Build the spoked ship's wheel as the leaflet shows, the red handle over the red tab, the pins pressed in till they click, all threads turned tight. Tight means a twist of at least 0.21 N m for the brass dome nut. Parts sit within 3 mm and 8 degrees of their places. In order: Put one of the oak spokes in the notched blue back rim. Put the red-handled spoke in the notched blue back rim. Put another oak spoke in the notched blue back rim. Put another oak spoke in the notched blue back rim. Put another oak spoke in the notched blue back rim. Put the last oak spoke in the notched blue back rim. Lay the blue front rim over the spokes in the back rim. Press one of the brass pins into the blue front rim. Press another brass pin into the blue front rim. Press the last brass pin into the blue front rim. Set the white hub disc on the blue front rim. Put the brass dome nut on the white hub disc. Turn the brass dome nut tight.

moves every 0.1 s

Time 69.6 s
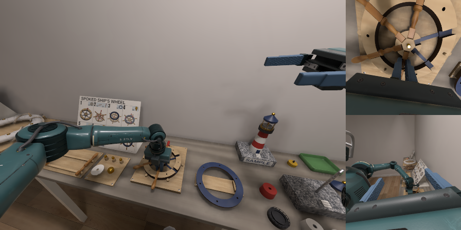C530 R556510315402507518517486598110e612576276 L483627337500600500598500478010e418552305

L500503500
hold
hold
L500501500500500500510
hold
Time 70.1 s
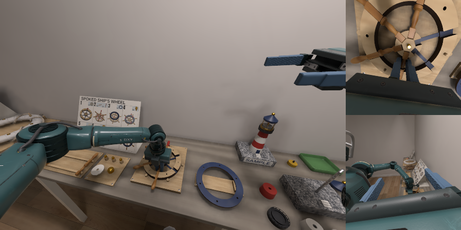C530 R556510315402507518517486598110e612576277 L483628337500600500598500478019e418552305

hold
hold
L500496501
L500488501
L497480500
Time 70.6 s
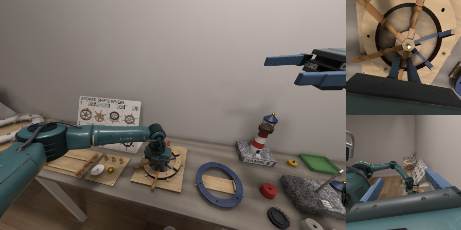C530 R556510315402507518517486598110e612576276 L483626338500600500598500478020e418551305

L491474500
L479475500500500500503
L466481500
L455489500
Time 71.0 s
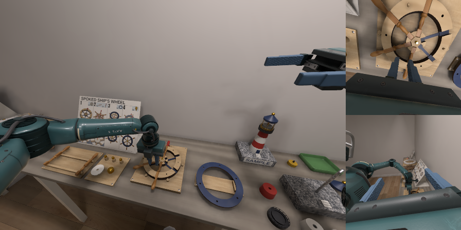C530 R556510315402507518517486598110e612576276 L476617338500600501598500478023e409546302

L449495500
L447498500e464494478
L446499500
L446500500
